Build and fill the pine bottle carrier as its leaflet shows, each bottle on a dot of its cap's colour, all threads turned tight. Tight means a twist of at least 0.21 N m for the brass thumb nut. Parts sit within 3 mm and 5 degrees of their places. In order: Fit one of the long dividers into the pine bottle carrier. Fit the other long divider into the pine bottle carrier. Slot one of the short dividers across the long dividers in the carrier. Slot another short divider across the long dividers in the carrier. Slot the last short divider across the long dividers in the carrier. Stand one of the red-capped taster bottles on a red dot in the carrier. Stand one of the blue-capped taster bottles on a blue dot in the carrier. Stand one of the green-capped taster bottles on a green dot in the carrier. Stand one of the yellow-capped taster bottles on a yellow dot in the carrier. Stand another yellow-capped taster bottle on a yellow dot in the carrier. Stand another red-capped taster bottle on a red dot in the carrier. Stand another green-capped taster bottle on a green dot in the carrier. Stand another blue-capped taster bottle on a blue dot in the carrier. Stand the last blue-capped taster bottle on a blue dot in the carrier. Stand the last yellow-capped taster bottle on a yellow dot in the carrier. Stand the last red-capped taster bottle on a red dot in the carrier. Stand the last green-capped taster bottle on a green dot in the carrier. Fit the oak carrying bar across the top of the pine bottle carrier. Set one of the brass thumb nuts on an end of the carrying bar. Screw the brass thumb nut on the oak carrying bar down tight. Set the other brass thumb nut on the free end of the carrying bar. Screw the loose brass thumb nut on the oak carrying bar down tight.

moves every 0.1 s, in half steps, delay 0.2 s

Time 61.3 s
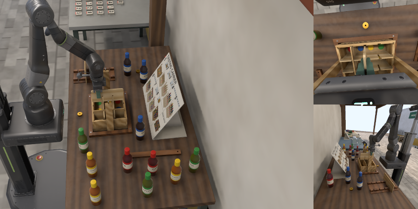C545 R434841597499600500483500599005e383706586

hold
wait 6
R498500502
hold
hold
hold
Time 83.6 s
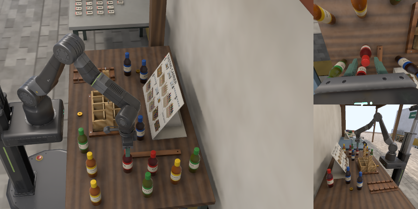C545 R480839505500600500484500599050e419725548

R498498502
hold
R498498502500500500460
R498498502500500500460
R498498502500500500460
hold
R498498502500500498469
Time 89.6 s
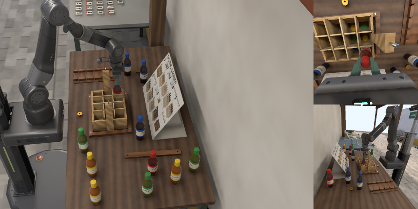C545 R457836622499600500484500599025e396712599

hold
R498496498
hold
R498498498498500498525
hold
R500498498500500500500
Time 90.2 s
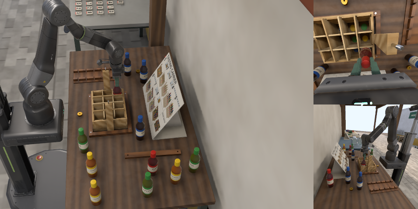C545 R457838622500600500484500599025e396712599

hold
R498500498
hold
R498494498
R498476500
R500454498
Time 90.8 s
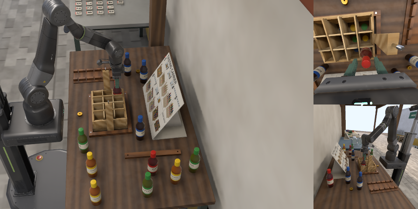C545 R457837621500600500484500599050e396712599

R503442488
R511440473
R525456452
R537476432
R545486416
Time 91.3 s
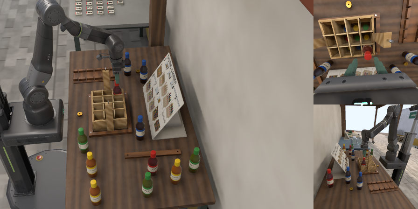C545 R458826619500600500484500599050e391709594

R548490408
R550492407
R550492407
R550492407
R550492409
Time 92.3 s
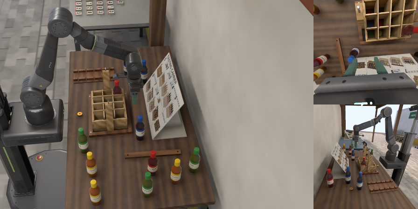C545 R487819568499600500484499599050e409714576

R518532464
R508530483
R501520494
R498508500
hold
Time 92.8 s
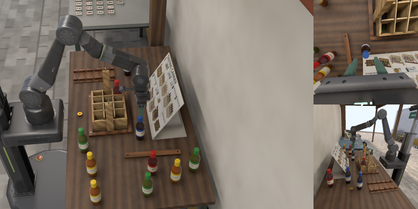C545 R493825557499600500484500599050e415718573

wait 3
R498498502
hold
hold
R498500502
hold
hold
R498518502
R498540502
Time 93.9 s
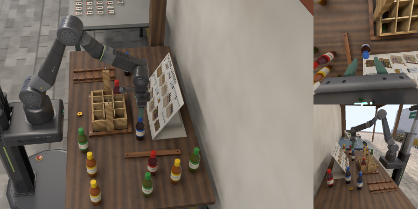C545 R493826557500600500484500599050e416719573

R498550500
R498550500500500498500
R498538500
R496524502
hold
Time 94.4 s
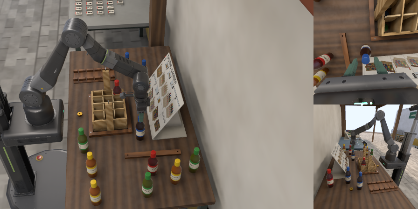C545 R493838558500600500484500599050e422723573

R498500500
hold
hold
R500498502500500500460
R498498502500500500460
R498500500500500500460
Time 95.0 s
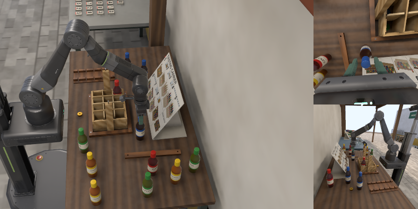C545 R493840557500600500484500599050e422723573

R498498500500500500460
R498498500500500500475
hold
R498494502
R498474504
R495446506
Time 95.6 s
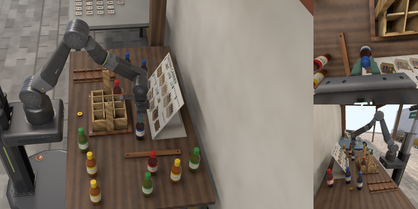C545 R493840558500600500484500599025e422723573

R489418511
R486402519500504498500
R477412532500508498500
R467430547500512500500
R457446566500522500500
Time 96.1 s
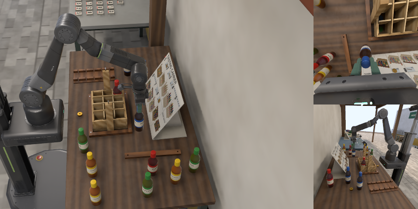C545 R490820562500600500487500599025e410715575

R445456581500530500500
R440460588500532500500
R438460588500534500500
R438460588500536500500
R441462586502536500500
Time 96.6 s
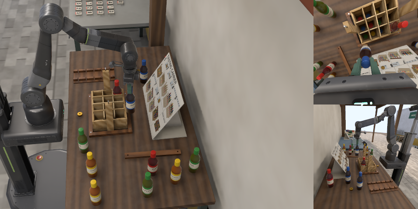C545 R476808584500600499514501599025e392708581

R445466581502532500500
R450474573500526500500
R458498560500516500500
R469526545502510500500
R483548524502506500500
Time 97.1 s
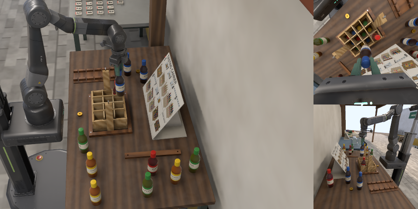C545 R462801603500600499539501592025e381705583

R493556507
R498542500
R498522498
R496506498
R498500500
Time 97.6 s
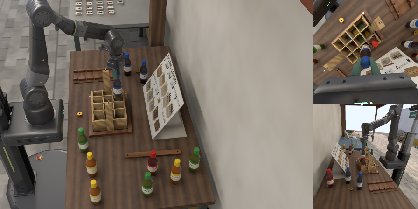C545 R459813608500600500542500591025e383706586

hold
hold
R498496498
hold
hold
R498496496
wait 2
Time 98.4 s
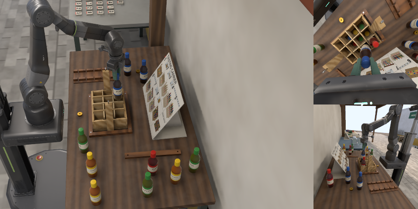C545 R459814608500600500542500591025e384706586

hold
R498504502
R496510502
R496516500
R498520500
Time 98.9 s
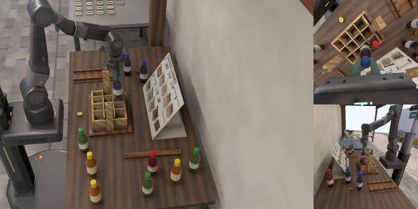C545 R459815608500600500542500591025e384706587

R498530500
R498542500
R498552498
R498558498
R498554498
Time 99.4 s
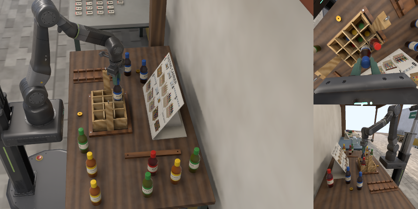C545 R459826608500600500542500591025e390708590

R498546498
R498530498
R498514500
hold
R496498498
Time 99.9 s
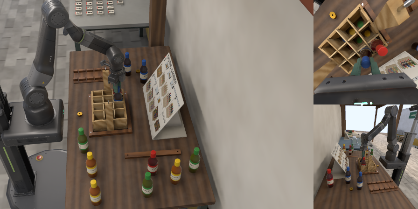C545 R459837608500600500542500591025e397711593

hold
hold
R498500500500500500525
hold
hold
hold
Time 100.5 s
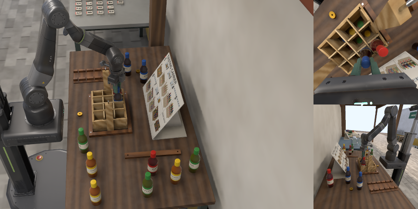C545 R459838608500600500542500591025e397711593

hold
R498498498
R498494498
R498476498
R498454498
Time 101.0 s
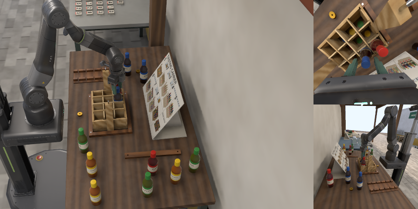C545 R459837608500600500542500591050e397711593

R493442489
R486438476
R475450451
R463464430
R456470417
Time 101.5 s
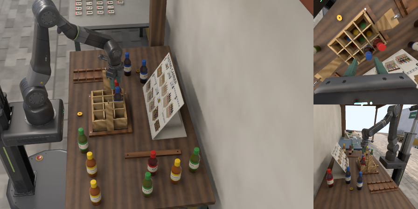C545 R456823602501600500542499591050e386706586

R455474411
R453482409
R451492406
R451498406
R452500406
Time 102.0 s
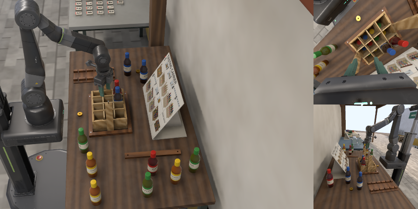C545 R444818578501600501542499591050e370703576

R452500404
R454502405
R453504407
R453504407
R455506411
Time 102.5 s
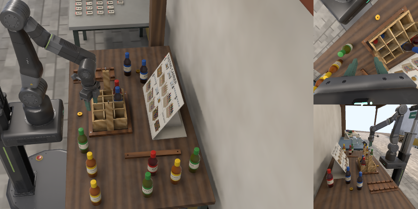C545 R432818555501600501542498591050e362702573

R460512421
R472526441496500502500
R482536462
R492532481
R497520494
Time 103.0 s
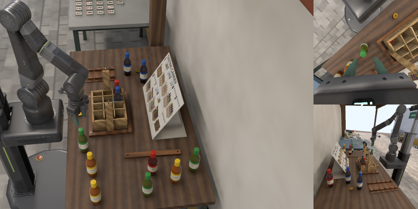C545 R421823534500600500542500591050e364702571

R498508498
R500502500
hold
hold
hold
hold
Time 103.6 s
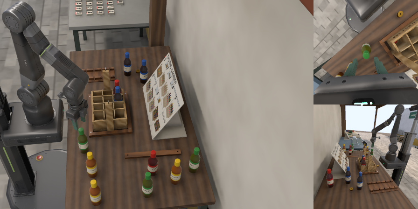C545 R421826533500600500542500591050e367702570

R500500502
R502502504
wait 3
R500518502
R500540502
R500552502
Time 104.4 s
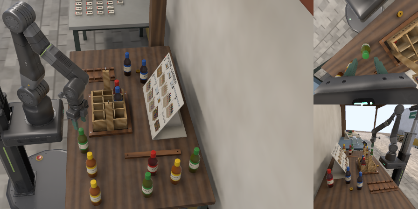C545 R421827533500600500542500591050e368702569

R500552502
R500540502
R500524500
hold
hold
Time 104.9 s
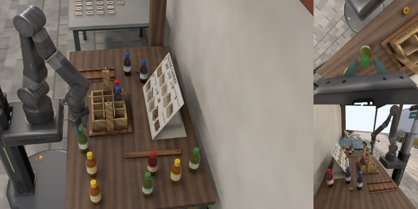C545 R421839533500600500542500591050e379704565

hold
R500500502500502500460
R500500502500502500460
R500500500500500500460
R498500500500500500462
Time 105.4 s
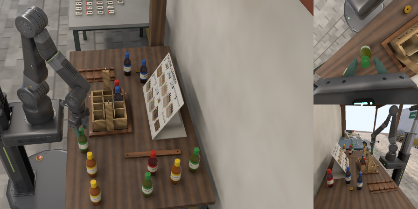C545 R421840533500600500542500591050e380704565

hold
hold
R502488504
R503466506
R510444519
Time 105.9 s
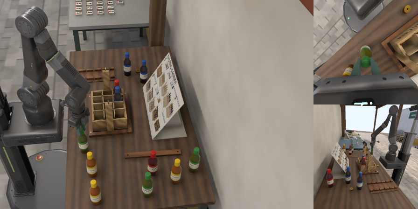C545 R421840533500600500543500590025e380704565

R518428540
R520418554
R516418560
R511432568
R506452581
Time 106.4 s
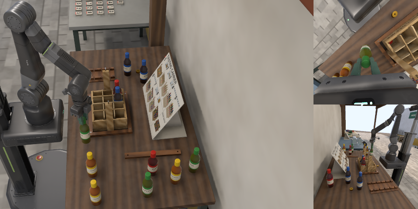C545 R425822543499600499543501590025e361702572

R506466593
R506472599
R511478602502498500500
R522486601
R539490589
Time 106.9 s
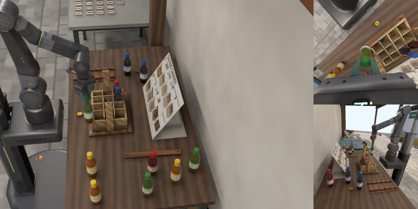C545 R427812564500600499543501590025e350702572

R561490569
R580490543
R597492516
R599492494
R592494482
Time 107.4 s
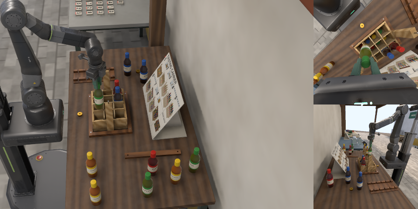C545 R440809585499600500542500591025e362702574

R575504480
R552520483
R529526489
R511522493
R500512496
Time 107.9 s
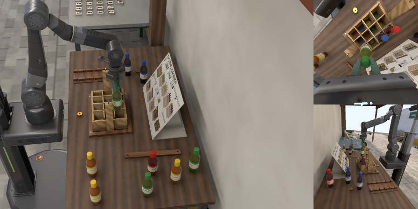C545 R462810581499600500542500591025e383705579

hold
hold
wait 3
R496496500
hold
hold
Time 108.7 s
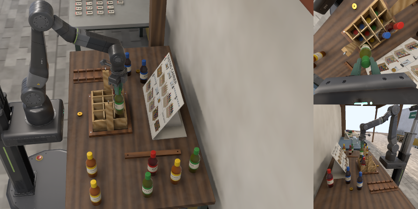C545 R464814580500600500542500591025e386706579

hold
R498502502500500498500
R496508504
R496514504
R496520502
R498532500
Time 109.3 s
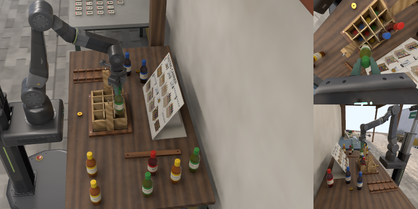C545 R464816581501600500542500591025e386706579

R498542500
R498554498
R498560498
R498554500
R496544500
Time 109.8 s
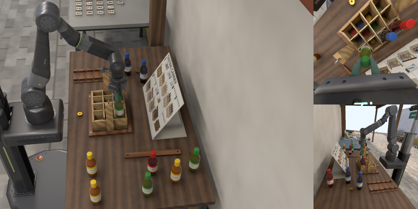C545 R464828581501600500542500591025e392708581

R496528500
R498514500
R498504500
hold
hold
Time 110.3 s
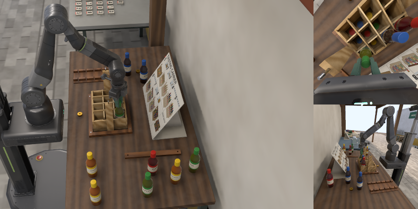C545 R464838581500600500542500591025e400711583

R498500500500500500525
hold
hold
hold
hold
R498498500
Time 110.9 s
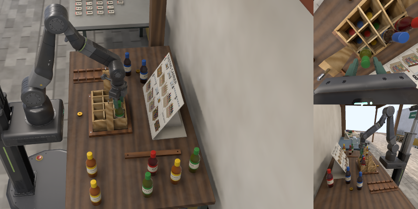C545 R464838581500600500542500591050e400711583

R498486500
R498466500
R498444498
R499428494
R500430480
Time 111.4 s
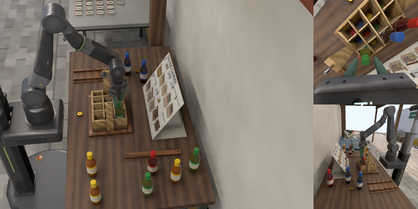C545 R464833581500600500542500591050e398710582

R502444458
R505464432
R499482411
R492494401
R482498400
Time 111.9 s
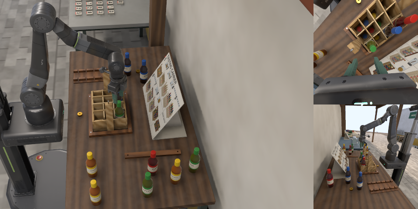C545 R464818569500600500542500591050e389706577

R472500401
R466502402
R460502403
R455502407
R451502408
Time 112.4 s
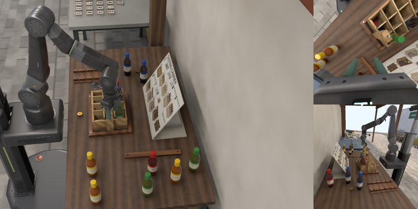C545 R457818539500600501542499591050e387706568

R451502408
R451502408
R451502408
R455502411
R462506418
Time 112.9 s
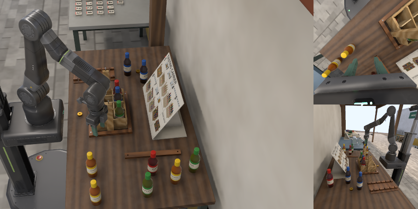C545 R445818516501600501542499591050e385706561

R471518433
R481532454
R489534475
R495524491
R498512500
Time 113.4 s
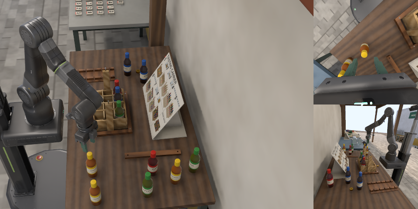C545 R437824497500600501542499591050e388708551

R500504502
hold
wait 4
R500498504
hold
hold
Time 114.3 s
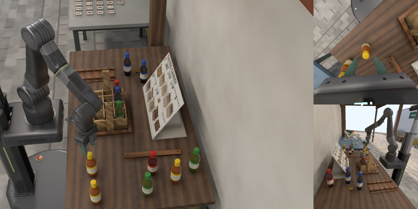C545 R437826497500600500542500591050e389709551

hold
R498520502
R498540502
R500552502
R500552504
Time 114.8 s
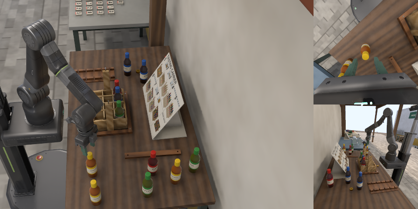C545 R437831497500600500542500591050e392710549

R498540504
R498522502498502500500
R498508502
R498502502500500500500
hold
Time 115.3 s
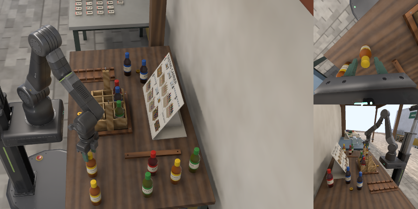C545 R437840497500600500543500590050e397713545

R500498502
R500498502500500500460
R500498502500500500460
R498498502500500500460
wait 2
R500500502500500500466
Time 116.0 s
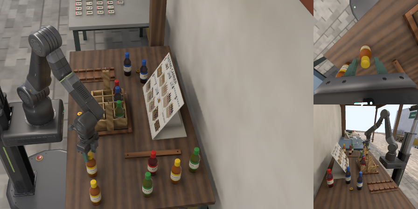C545 R437840497500600500542500591050e397713545

hold
hold
R500496504
R499476508
R500454516
R504446539
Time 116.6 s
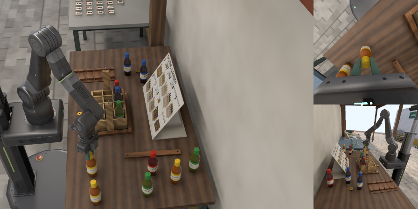C545 R437840497500600500542500591025e396712546

R503448565
R497454584
R490462597
R483466601
R477464600
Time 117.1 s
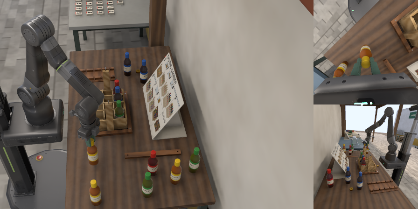C545 R437827513500600500542500591025e384706560

R473464602
R473466602
R475466600
R479466600
R485466601
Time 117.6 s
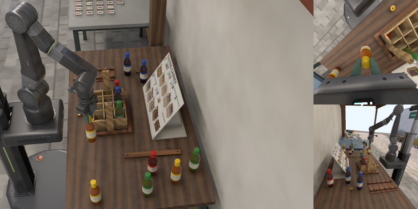C545 R431818541500600500543500591025e363702572

R493466602
R507466601
R524464599
R541466593
R558466584
